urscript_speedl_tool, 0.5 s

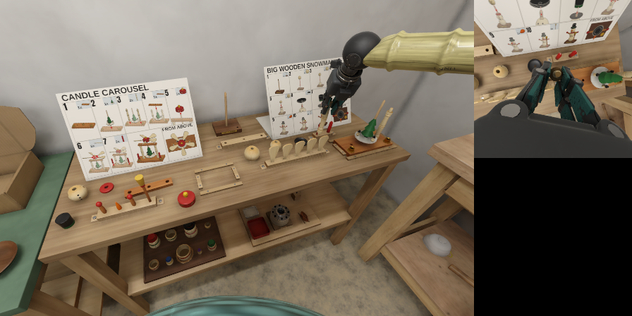R 329 374 674, 5 91 42, 99 0 -13, 18. Base. Head 3 43. Camera 1393, 0 68 73, 100 0 0

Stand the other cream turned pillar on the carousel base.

speedl(in_tool([0.010, 0.226, 0.045, -0.12, -0.01, 0.27]), a=5)
rq_move(255)
set_base([0.000, 0.000, 0.000])
set_head([0.00, 0.00])
